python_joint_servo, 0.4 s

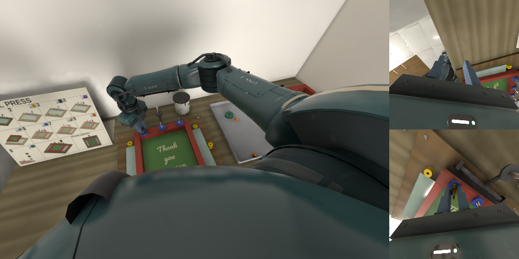R joints 81 9 -97 68 -95 79 -157, 521 -17 903, 0 0 -100, 60 -80 1, 17. L joints 88 87 -83 129 -86 95 -92, 318 351 1036, -1 0 -100, 71 -71 -1, 45. Torso joints 445. Base. Head -31 53. Camera 93 -38 1365, 52 -31 -80, -51 -86 0
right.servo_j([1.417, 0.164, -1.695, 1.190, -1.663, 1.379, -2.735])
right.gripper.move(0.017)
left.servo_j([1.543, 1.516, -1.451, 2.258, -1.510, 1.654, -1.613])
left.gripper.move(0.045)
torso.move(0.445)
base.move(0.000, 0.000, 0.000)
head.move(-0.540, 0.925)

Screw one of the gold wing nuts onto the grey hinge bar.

right.servo_j([1.402, 0.158, -1.702, 1.174, -1.671, 1.364, -2.741])
right.gripper.move(0.001)
left.servo_j([1.543, 1.515, -1.452, 2.256, -1.510, 1.654, -1.613])
